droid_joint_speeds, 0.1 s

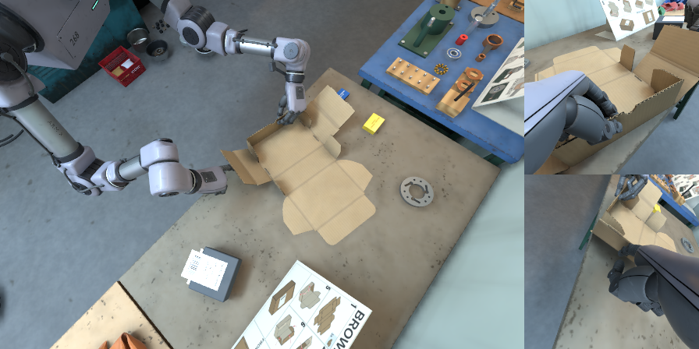R joints 3 22 122 39 -96 -25, 426 -298 80, -10 -10 -99, 73 66 -15, 0, tips 32 83 87, 29 134 105, 5 40 64, -11 38 59, -27 36 54. L joints 48 -13 46 35 -86 -37, 596 -9 61, -40 -26 -88, -56 83 1, 0, tips 17 -40 124, 21 -53 124, 5 -50 125, -12 -43 56, -28 -40 50. Torso joints 457. Base. Camera 654 -495 802, -11 34 -93, 98 18 -5

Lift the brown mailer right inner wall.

[0.41, -0.46, -0.15, -0.35, -0.45, -0.12, 1.00, 0.000, 0.000, 0.000, 0.006, 0.047, -0.042, 0.000, 0.000, 0.000, 0.000, 0.000, 0.000, 0.000, 0.000, 0.000, 0.00, 0.00, 0.00, 0.00, 0.00, 0.00, 1.00, 0.000, 0.000, 0.000, 0.000, 0.000, 0.000, 0.000, 0.000, 0.000, 0.000, 0.000, 0.000, 0.000, 0.000, 0.000, 0.000, 0.000, 0.000, 0.00]
